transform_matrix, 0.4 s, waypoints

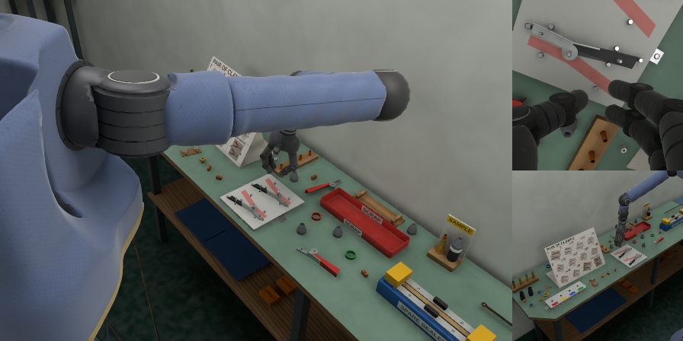R 751 -412 94, 5 15 -99, 30 94 16, 19, tips 0 -22 177, 15 21 178, -15 20 178. Base. Camera -581 -576 1163, 77 14 -63, 20 -98 2
matrix: -0.954 0.296 0.047 0.751 0.300 0.942 0.148 -0.412 -0.001 0.155 -0.988 0.094; gripper: 0.019; thumb: 0.000 -0.022 0.177; index: 0.015 0.021 0.178; middle: -0.015 0.020 0.178
base: 0.000 0.000 0.000

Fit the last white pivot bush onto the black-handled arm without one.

matrix: -0.938 -0.343 0.053 0.851 -0.327 0.925 0.193 -0.429 -0.116 0.163 -0.980 0.090; gripper: 0.020; index: 0.015 0.020 0.179
